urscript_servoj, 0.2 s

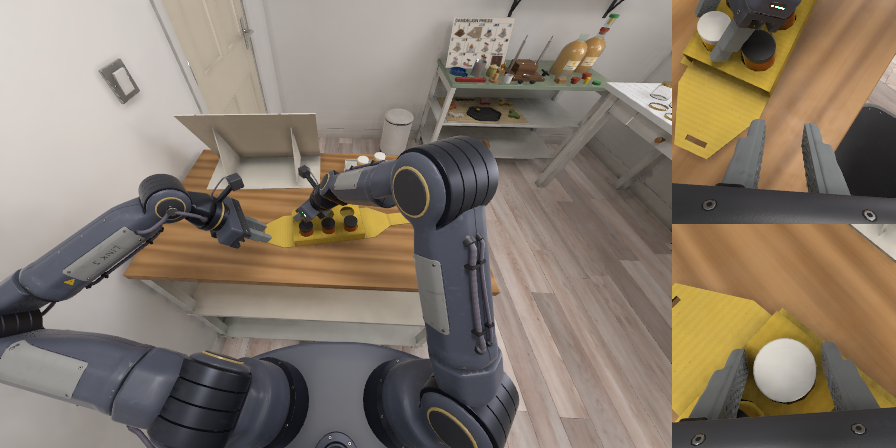R joints -39 50 -18 92 38 20 119, 547 103 50, 36 48 -80, 80 -60 0, 55. L joints 75 57 110 119 123 -70 -14, 397 182 145, 27 -51 -82, -88 -47 0, 28. Torso joints 442. Base. Head 0 52. Camera 48 2 629, 61 0 -79, 0 -100 0
servoj([-0.6844, 0.8692, -0.3170, 1.6012, 0.6719, 0.3418, 2.0749]) # right
rq_move(127) # right
servoj([1.3005, 0.9944, 1.9132, 2.0803, 2.1435, -1.2221, -0.2408]) # left
rq_move(191) # left
set_torso([0.442])
set_base([0.000, 0.000, 0.0000])
set_head([0.0007, 0.9078])

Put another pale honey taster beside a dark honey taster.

servoj([-0.7672, 0.7843, -0.4137, 1.6226, 0.6467, 0.4130, 2.1583]) # right
set_base([0.000, 0.000, 0.0001])
